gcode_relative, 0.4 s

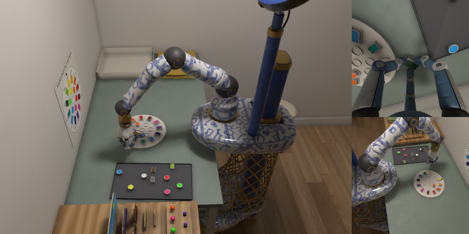R 548 132 76, 0 1 -100, 85 53 1, 20, tips 0 -18 146, 16 9 146, -16 9 146. Base. Camera 348 1234 1262, -3 -74 -67, -100 4 0

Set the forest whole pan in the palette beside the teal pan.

G91 G1 X-16.1 Y-77.2 Z-16.6 A-0.1 B-0.3 C26.8 S5.6
